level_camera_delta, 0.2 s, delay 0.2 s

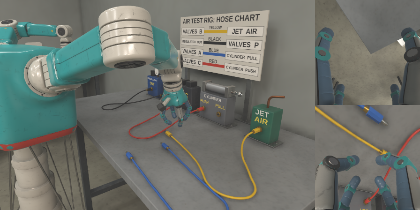R 65 297 740, 13 96 24, -27 -20 94, 40, tips 0 -27 123, 27 0 123, 0 27 123, -27 0 123. L -497 215 1278, 0 100 0, 74 0 -67, 126, tips 0 73 123, 73 0 123, 0 -73 123, -73 0 123. Base. Camera 385, 0 31 95, 100 1 0

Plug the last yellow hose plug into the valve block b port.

R496507510495437500499t500500500i501500500m500500500r500500500 L499500500 B500500500
